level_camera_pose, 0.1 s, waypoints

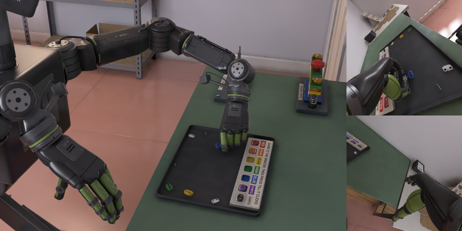R -152 577 657, 0 100 0, 94 0 -33, 96, tips 15 -12 123, 21 106 124, 4 106 125, -13 107 122, -28 104 102. L 156 786 1121, 0 100 -3, 25 2 97, 6, tips 18 -32 106, 18 -61 108, 6 -45 63, -10 -43 56, -22 -42 51. Base. Camera 789, 0 52 86, 100 0 0
R462644414500600500594500467096t500500500i500500500m500500500r500500500l500500500 L539697530500600497525502597006t500500500i500500500m500500500r500500500l500500500 B500500500

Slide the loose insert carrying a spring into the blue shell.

L538696530501600497525502597000t501496498i500504498
